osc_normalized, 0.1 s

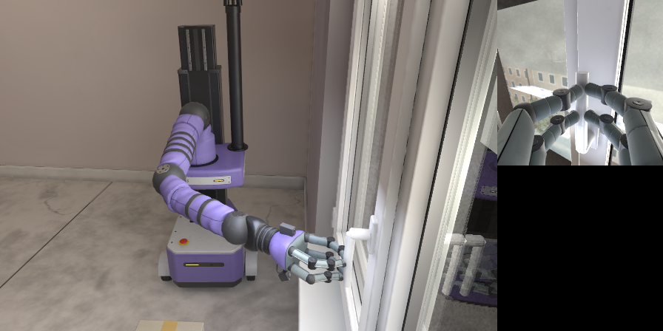R 818 393 734, 58 82 1, -82 58 -2, 0, tips 19 -3 141, 18 13 146, -18 12 146, -18 -8 145. Camera 1383 235 1204, -91 -2 -40, -2 100 -2

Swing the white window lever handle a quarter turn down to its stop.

[-0.012, -0.003, 0.000, 0.000, 0.000, 0.000, 0.41, 0.000, -0.039, 0.006, 0.000, 0.056, 0.005, 0.000, 0.050, 0.012, 0.000, -0.051, 0.006]
